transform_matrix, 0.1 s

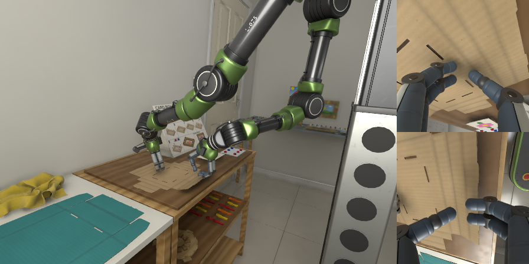R 411 69 832, 31 1 -95, -95 -4 -31, 13, tips 0 -18 130, 12 12 130, -12 12 130. L 611 79 815, -13 -27 -95, 79 -61 6, 17, tips 0 17 146, 12 -17 146, -12 -16 147. Base. Camera -34 796 1195, 52 -83 -22, -84 -54 6
right matrix: 0.040 -0.949 0.314 0.411 -0.999 -0.039 0.009 0.069 0.004 -0.314 -0.949 0.832; gripper: 0.013; thumb: 0.000 -0.018 0.130; index: 0.012 0.012 0.130; middle: -0.012 0.012 0.130
left matrix: 0.597 0.792 -0.131 0.611 0.747 -0.608 -0.271 0.079 -0.294 0.063 -0.954 0.815; gripper: 0.017; thumb: 0.000 0.017 0.146; index: 0.012 -0.017 0.146; middle: -0.012 -0.016 0.147
base: 0.000 0.000 0.000

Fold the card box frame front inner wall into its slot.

right matrix: 0.040 -0.951 0.308 0.397 -0.999 -0.037 0.013 0.068 -0.001 -0.308 -0.951 0.815; gripper: 0.016; index: 0.012 0.016 0.131; middle: -0.012 0.015 0.130
left matrix: 0.608 0.784 -0.129 0.608 0.737 -0.617 -0.277 0.080 -0.297 0.074 -0.952 0.804; gripper: 0.019; index: 0.012 -0.023 0.150
